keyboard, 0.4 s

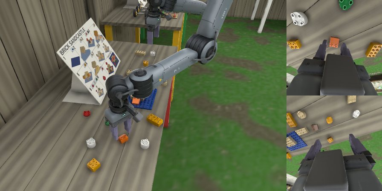R 56 491 1140, 0 100 0, 37 0 93, 94. L -84 617 558, 0 100 0, 77 0 64, 48. Base. Camera 660, 0 62 79, 100 0 0

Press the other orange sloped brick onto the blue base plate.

L> d1 f18 e1 x40
